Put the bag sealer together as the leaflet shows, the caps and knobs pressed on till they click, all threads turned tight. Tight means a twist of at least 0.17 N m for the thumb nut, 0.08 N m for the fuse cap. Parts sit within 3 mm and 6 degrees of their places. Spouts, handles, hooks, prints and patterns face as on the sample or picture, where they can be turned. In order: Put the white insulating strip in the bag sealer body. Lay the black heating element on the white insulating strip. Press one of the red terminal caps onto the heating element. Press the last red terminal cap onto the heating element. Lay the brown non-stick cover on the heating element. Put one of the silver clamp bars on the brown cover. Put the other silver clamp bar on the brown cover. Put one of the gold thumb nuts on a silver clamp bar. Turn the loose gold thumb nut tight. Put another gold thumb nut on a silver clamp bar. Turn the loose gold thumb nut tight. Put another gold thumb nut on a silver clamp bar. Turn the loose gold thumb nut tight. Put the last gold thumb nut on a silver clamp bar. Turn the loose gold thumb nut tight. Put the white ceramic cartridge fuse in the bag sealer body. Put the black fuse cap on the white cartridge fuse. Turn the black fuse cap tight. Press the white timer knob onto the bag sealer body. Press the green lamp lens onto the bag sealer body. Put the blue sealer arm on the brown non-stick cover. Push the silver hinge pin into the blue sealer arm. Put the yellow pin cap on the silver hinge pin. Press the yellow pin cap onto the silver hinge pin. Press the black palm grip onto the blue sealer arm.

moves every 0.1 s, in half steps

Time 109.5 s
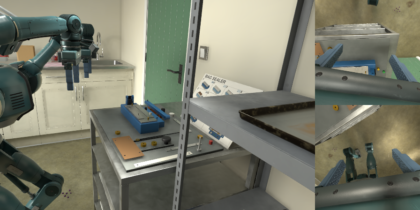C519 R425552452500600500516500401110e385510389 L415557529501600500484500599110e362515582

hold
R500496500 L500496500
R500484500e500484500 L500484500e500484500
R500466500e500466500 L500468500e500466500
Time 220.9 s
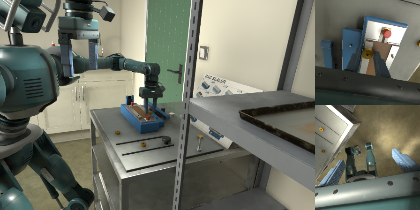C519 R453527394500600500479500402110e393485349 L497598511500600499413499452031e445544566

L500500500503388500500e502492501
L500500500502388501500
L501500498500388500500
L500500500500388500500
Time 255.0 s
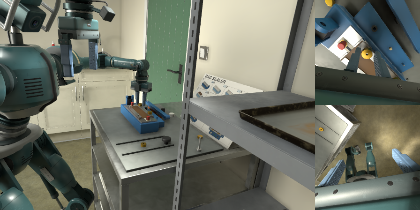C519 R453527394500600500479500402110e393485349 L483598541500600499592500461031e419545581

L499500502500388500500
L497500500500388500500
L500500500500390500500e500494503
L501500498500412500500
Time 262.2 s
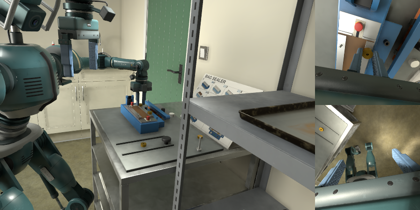C519 R453527394500600500479500402110e393485349 L483598541500600499589500546024e419545581

L500500500500610500500
L500500500500610500500
L500500500500610500500
L500500500500612500500
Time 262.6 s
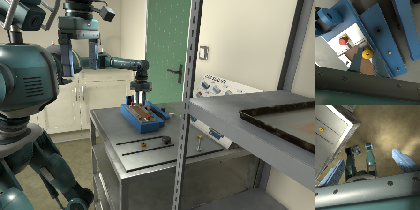C519 R453527394500600500479500402110e393485349 L483598541500600499595500468024e419545581

L500500500498612499500
L500500500498612499500
L500500500498612499500
L501500498498612499500
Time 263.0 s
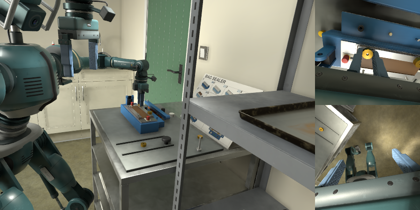C519 R453527394500600500479500402110e393485349 L483598541500600500530500405024e419545581

L501500498498612499500
L501500498498612499500
L501500498498610499500
L501500498498612499500
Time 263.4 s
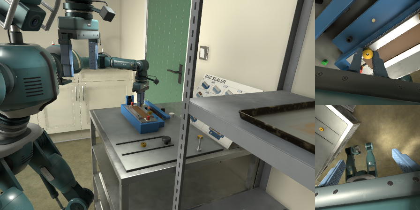C519 R453527394500600500479500402110e393485349 L483598541501600500450500413024e419545581

L500500500500614500500
L499500502500610500500
L500500500500590500500
L500500500500566500500
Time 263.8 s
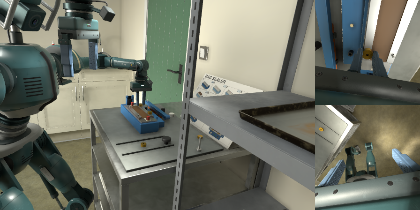C519 R453527394500600500479500402110e393485349 L483598541501600499405501470022e419545581

L500500500500538500500
L500500500500516500500
hold
hold
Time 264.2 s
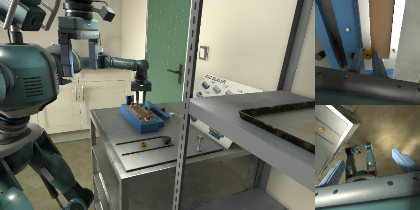C519 R453527394500600500479500402110e393485349 L483598541501600499401501486023e419545581

L500500500500504500510
L500500500500504500509
hold
hold
